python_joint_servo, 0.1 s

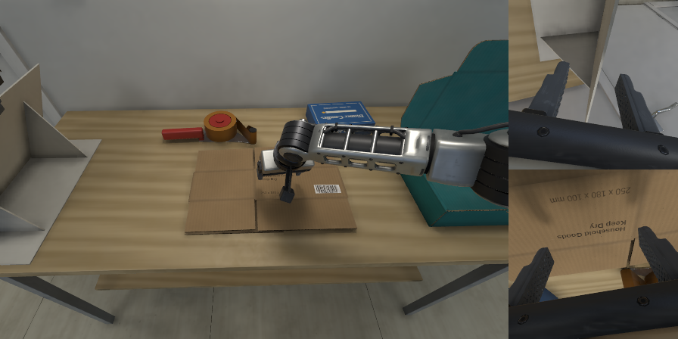R joints 69 23 -95 84 48 -63 65, 536 -64 75, 42 6 -91, -14 99 0, 90. L joints 114 65 -118 82 70 -76 12, 525 528 295, 29 43 -85, 5 88 47, 50. Torso joints 473. Base. Head 0 49. Camera 118 1 563, 66 0 -75, 0 -100 0
right.servo_j([1.207, 0.398, -1.663, 1.467, 0.845, -1.094, 1.131])
right.gripper.move(0.090)
left.servo_j([1.988, 1.142, -2.064, 1.431, 1.224, -1.323, 0.203])
left.gripper.move(0.050)
torso.move(0.473)
base.move(0.000, 0.000, 0.000)
head.move(0.001, 0.849)

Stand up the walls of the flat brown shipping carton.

right.servo_j([1.212, 0.491, -1.677, 1.512, 0.859, -1.051, 1.110])
left.servo_j([1.969, 1.151, -2.048, 1.580, 1.224, -1.286, 0.124])
left.gripper.move(0.010)
torso.move(0.474)
